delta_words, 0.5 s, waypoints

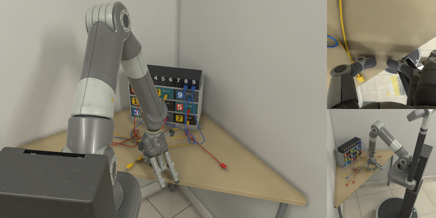R -47 944 896, -2 100 -6, 55 -3 -83, 24, tips 0 -25 158, 30 123 158, 0 23 160, -30 122 159. Base. Camera 955, 0 59 81, 100 1 0

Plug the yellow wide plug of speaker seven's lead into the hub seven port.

R left 3 up 16 away 3 tipaway 0 close 12t500504498i500500499m500493498r500501498 B500500500
